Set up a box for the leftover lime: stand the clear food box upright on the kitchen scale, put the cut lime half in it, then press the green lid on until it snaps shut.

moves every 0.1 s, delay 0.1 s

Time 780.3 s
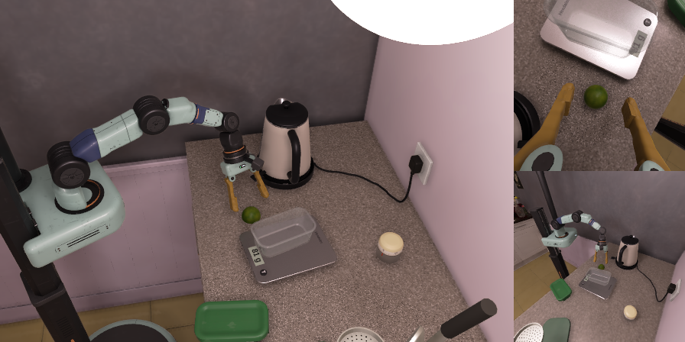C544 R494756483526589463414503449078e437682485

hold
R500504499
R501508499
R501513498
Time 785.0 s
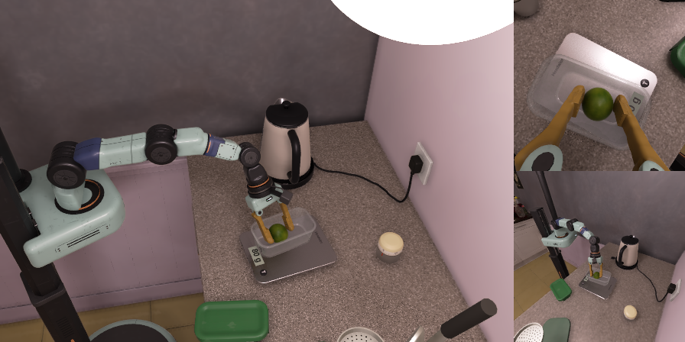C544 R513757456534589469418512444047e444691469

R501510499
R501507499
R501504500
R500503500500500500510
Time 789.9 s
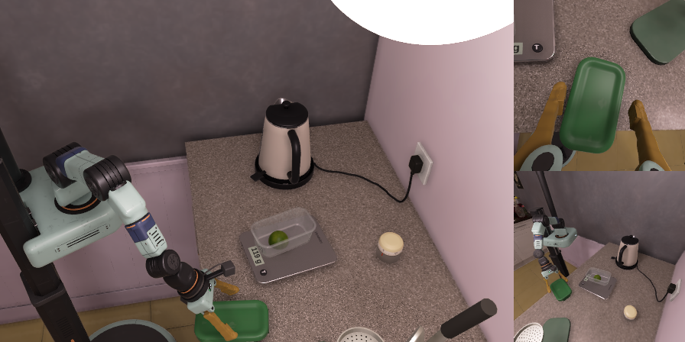C544 R486759401557582500501500400099e426675427

R504509502
R504512501
R504512500500501500500
R503510500
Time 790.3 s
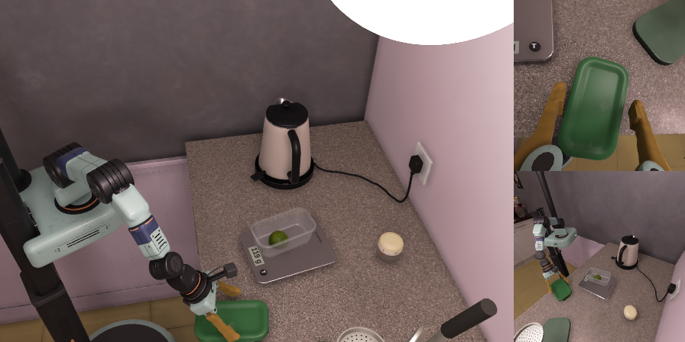C544 R487762402557582500501500400099e427679427

R502508500
R501505500
hold
hold
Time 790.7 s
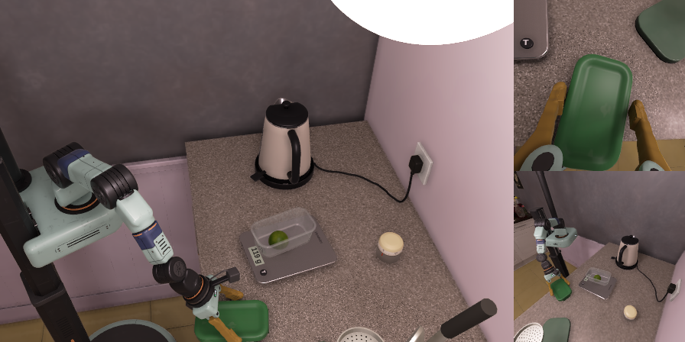C544 R488765402557582500500500400099e428681426

R500500500500500500483
hold
hold
hold
hold
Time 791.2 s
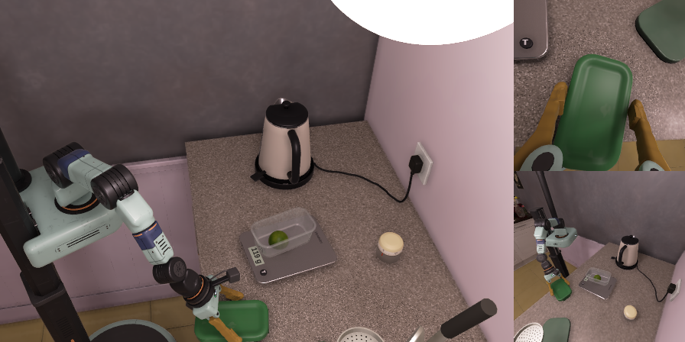C544 R488765402557582500500500400097e428681426

hold
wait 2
R500495500
R499488500
R497476500500500499500
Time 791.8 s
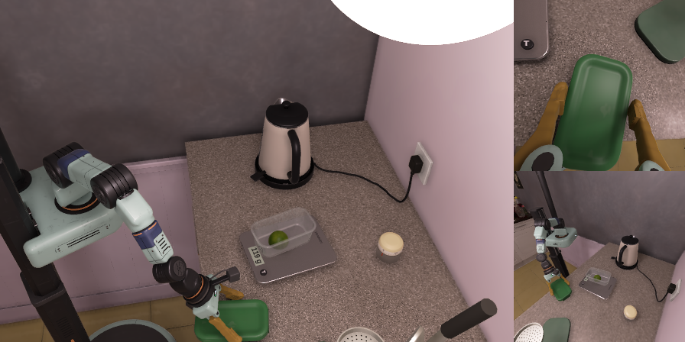C544 R488764402557582500500500400096e428680427

R494466501501500497500
R491456501500500495500
R491452504500499495500
R500459518499496496500
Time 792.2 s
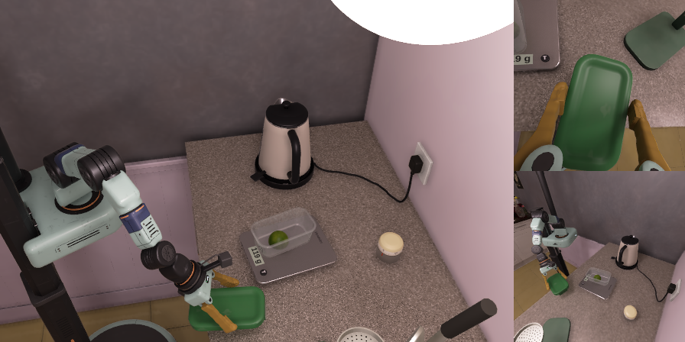C544 R485749402561579499500500400096e423670429

R513472533499492497500
R524487543498490499500
R529497548497490500500
R531501549497490500500
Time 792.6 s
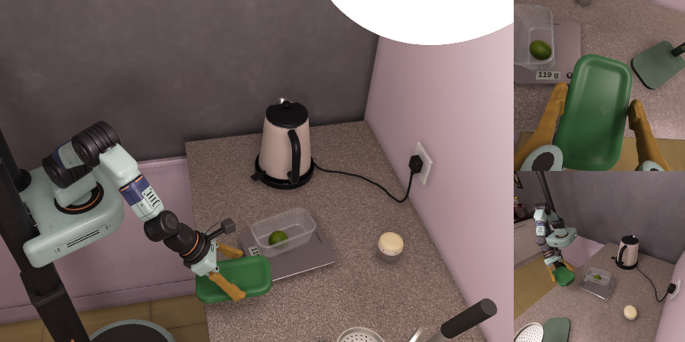C544 R491739416563577504510497401096e421662437

R530501549498489500500
R530501549498489500500
R530501549497489500500
R530501549497489500500
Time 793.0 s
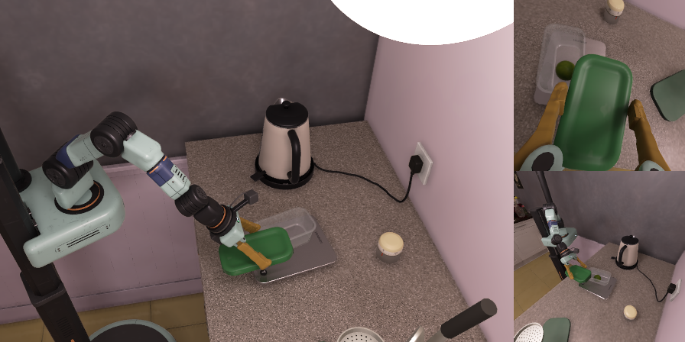C544 R504739439561578510526492404096e429664447

R529501548498490500500
R526501542498491500500
R522500535498492500500
R515500524499494500500
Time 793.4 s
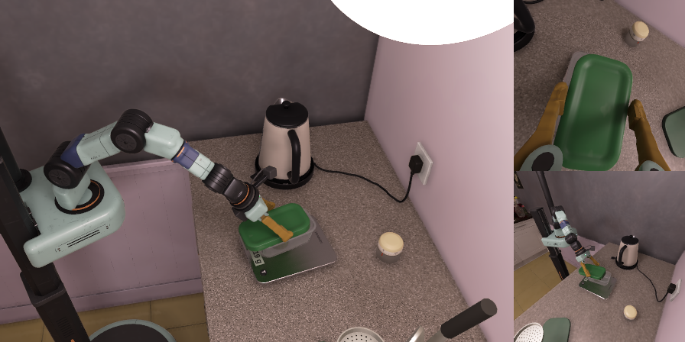C544 R514740455559579514537489408096e434668453

R510500514
R505500507
R502500503500499500500
hold
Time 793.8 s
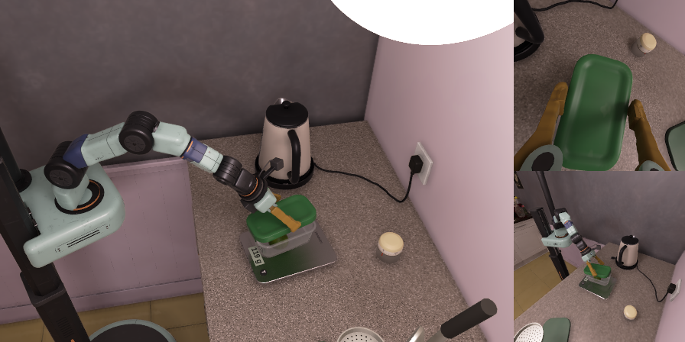C544 R517740461559579516541488410096e437671456

hold
hold
R501502501
R501505501500501499500
R501507501
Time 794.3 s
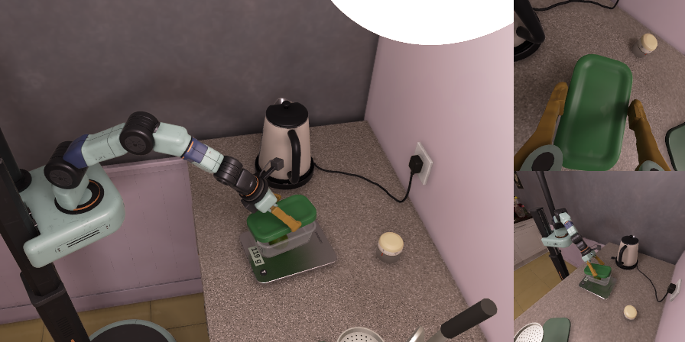C544 R517741461559579517541488410096e437671456

R500507501
R500507500
R500507500
R501505500
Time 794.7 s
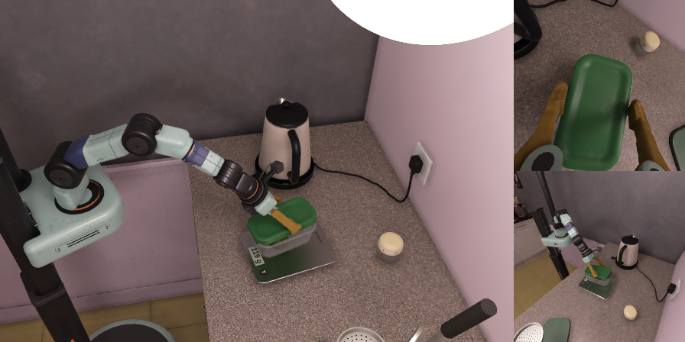C544 R518744461559579516541488409096e438673457

R502502501
R503500501
R504500502500500501500
R503502502499500503500
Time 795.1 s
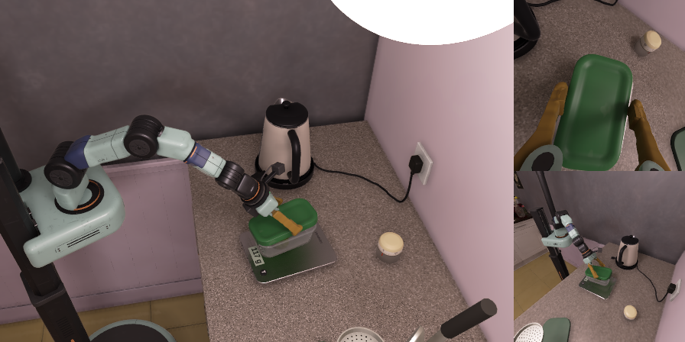C544 R519745462559579516541488409096e439674457

R502505501498500505500
R502506501497500506500
R501505500497500506500
R501503499
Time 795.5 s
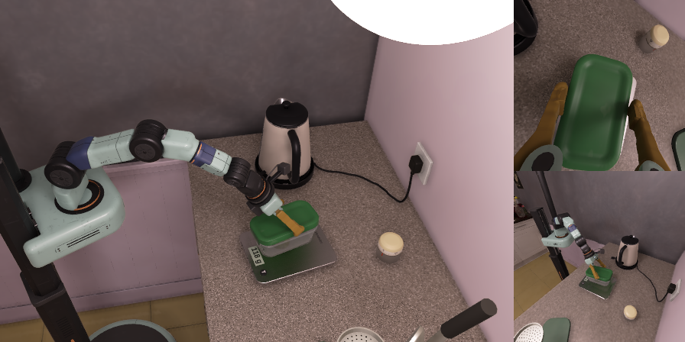C544 R520747462553584514542488410096e441678458

R501501497499500501500
R501500496
R501500496
R502501497503500501500
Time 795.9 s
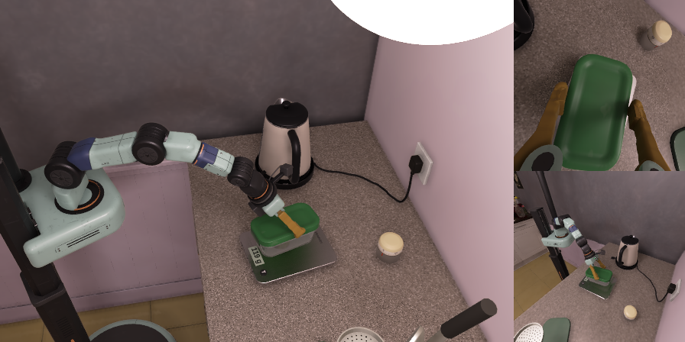C544 R520747461551585512542488410096e442680458

R501502499505500503500
R501503499506500503500
R501503499506500503500
R500503499504500502500
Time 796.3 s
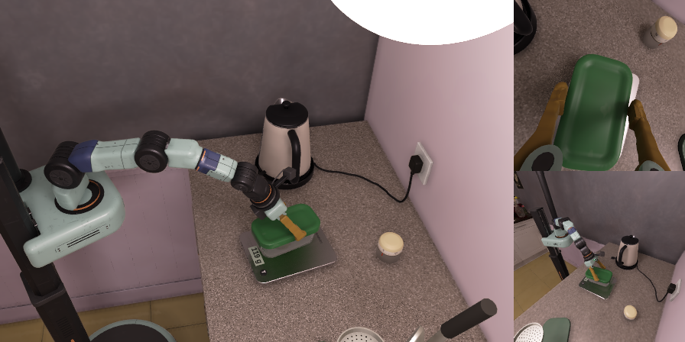C544 R521748461548586519542496410096e443686455

R500503500
hold
hold
hold
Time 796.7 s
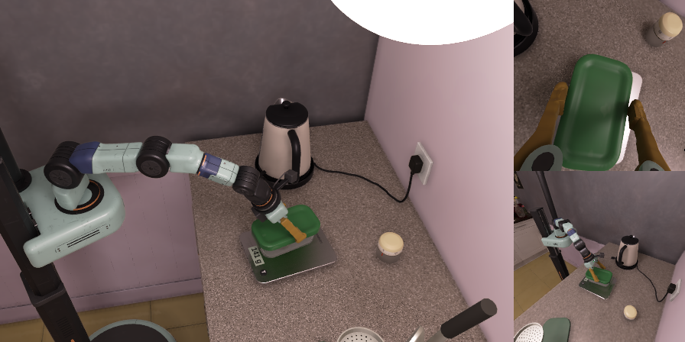C544 R521749461547586520542498409096e443687455

R500502500
R501505500
R501508500
R502512500
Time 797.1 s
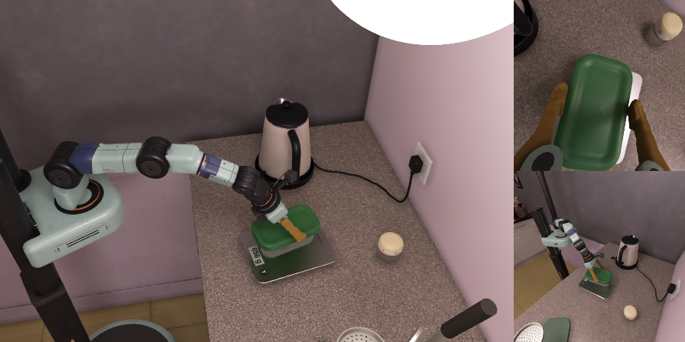C544 R521749461547586520542498409096e444687455

R503515500
R503517500
R504518500
hold
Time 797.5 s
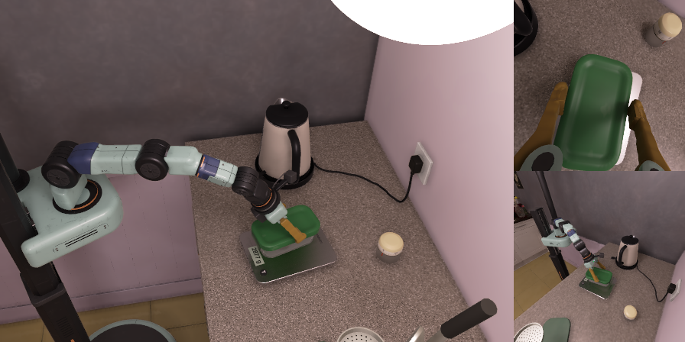C544 R520749461548585520542498409096e444690455

hold
hold
R503514500
R502511500
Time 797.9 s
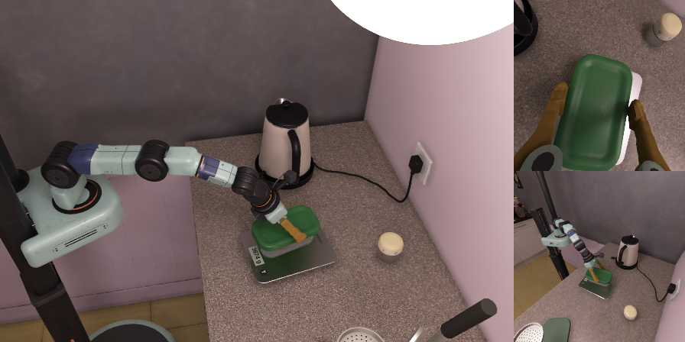C544 R520749461548585520542498409096e444690455

R501506500
R500502500
R500499500
R500497500500500500500
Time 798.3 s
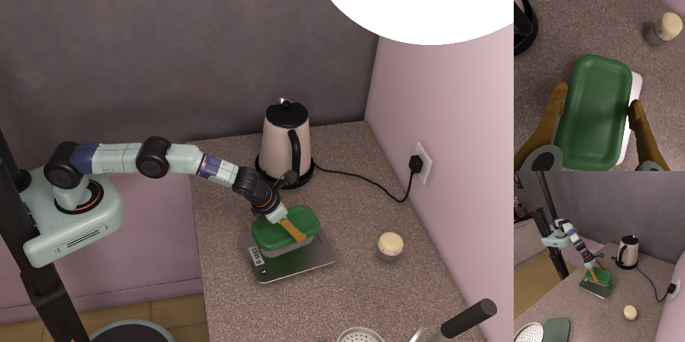C544 R521749461548586520542498409096e443687455

hold
R499498500
hold
hold
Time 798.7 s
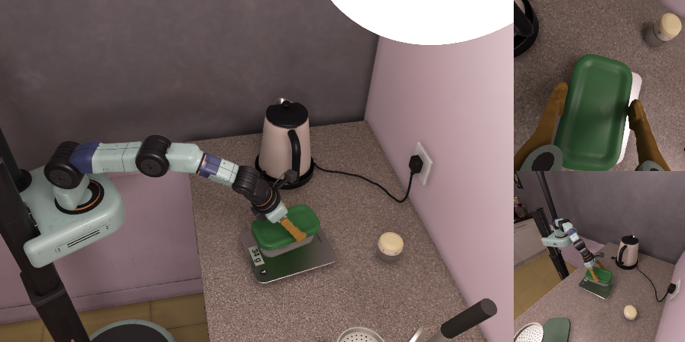C544 R520749461548586520542498409096e443686455

hold
R500501500
R500502500500500500510
hold
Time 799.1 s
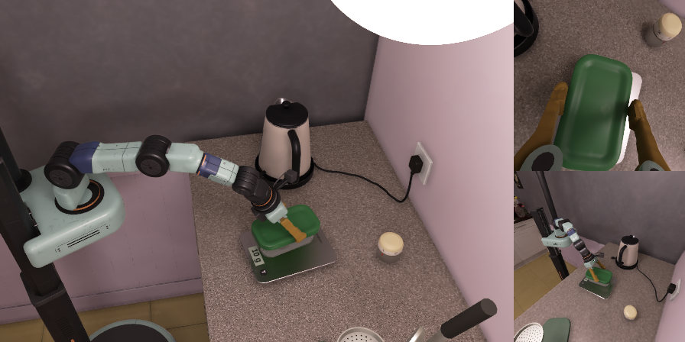C544 R520749461547586520542498409096e443686455

hold
hold
hold
hold
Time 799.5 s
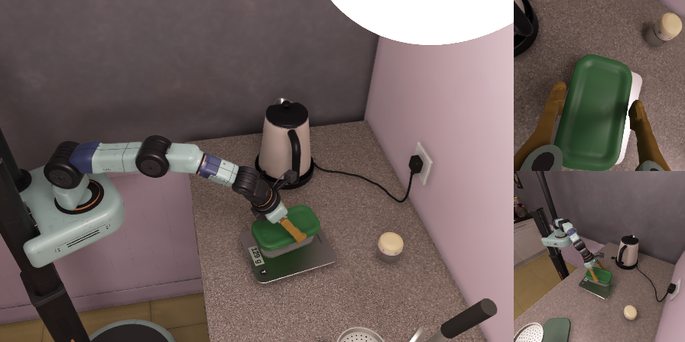C544 R520749461548586520542498409100e443686455

R499496499
R497491499
R494484498
R492478497
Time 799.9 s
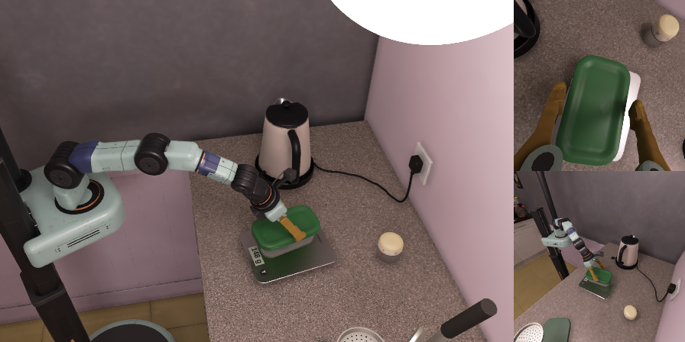C544 R519746460548586520542498409100e442683455

R488470495
R485466494
R485467494
R486471495
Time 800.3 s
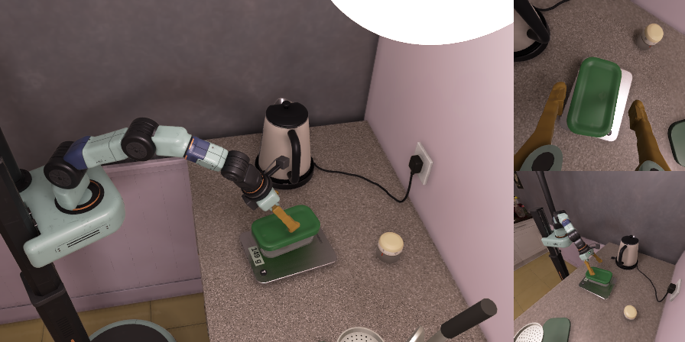C544 R515734458548585520542498409100e438674454

R490479496
R494487498
hold
R499499500
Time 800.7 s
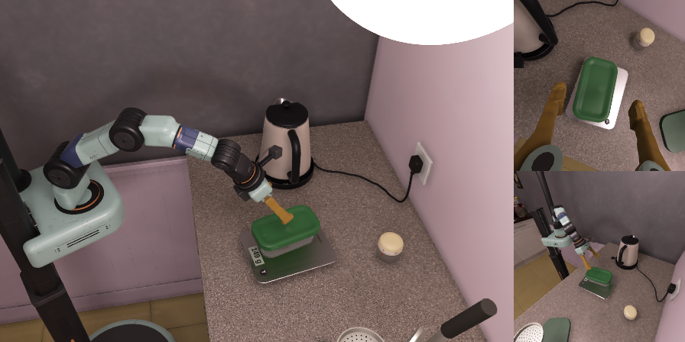C544 R511726457548586520542498409100e434667454

hold
hold
hold
hold
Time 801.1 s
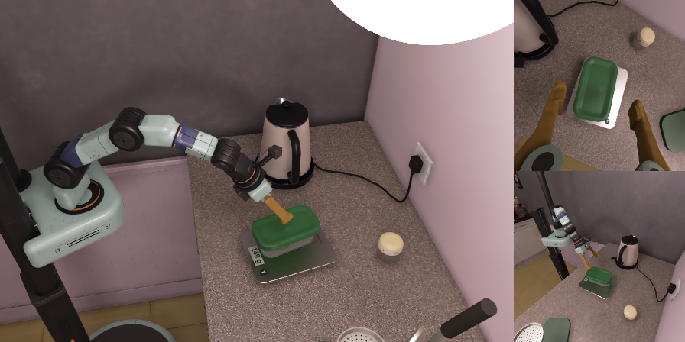C544 R511726457548586520542498409100e433666454

hold
hold
hold
hold
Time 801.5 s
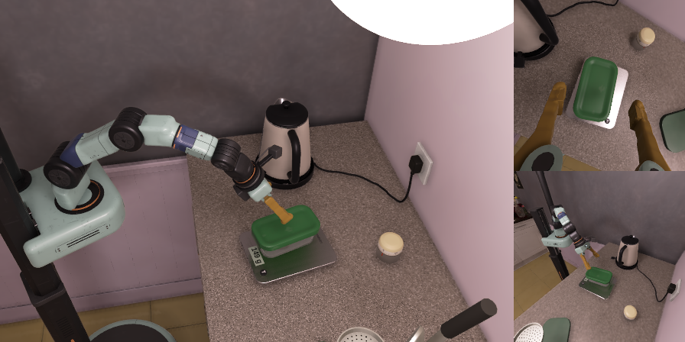C544 R511726457548586520542498409100e433666454

done
